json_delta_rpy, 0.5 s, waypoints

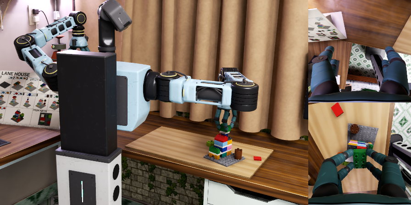R 344 -412 905, 0 1 -100, -94 34 0, 25, tips 18 -20 130, 19 21 131, -19 21 131, -19 -20 130. L 452 349 1106, 0 0 -100, 0 -100 0, 112, tips 19 66 131, 19 -66 131, -19 -66 131, -19 66 131. Base. Camera -1283 -651 1453, 91 32 -27, 33 -94 1

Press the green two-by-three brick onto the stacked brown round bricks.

{"right": {"position": {"x": -4.2, "y": -60.4, "z": -64.8}, "rotation": {"roll": -0.7, "pitch": 0.1, "yaw": -9.0}, "grip": 0.09, "thumb": {"thumb_x": 0.0, "thumb_y": 20.9, "thumb_z": -8.9}, "index": {"index_x": 0.0, "index_y": -32.0, "index_z": -15.0}, "middle": {"middle_x": 0.0, "middle_y": -31.0, "middle_z": -15.0}, "ring": {"ring_x": 0.0, "ring_y": 29.9, "ring_z": -14.9}}, "left": {"position": {"x": 0.0, "y": -0.5, "z": 0.4}, "rotation": {"roll": 0.0, "pitch": -0.1, "yaw": 0.0}}, "base": {"forward": -0.1, "left": -0.1, "turn_left": 0.0}}
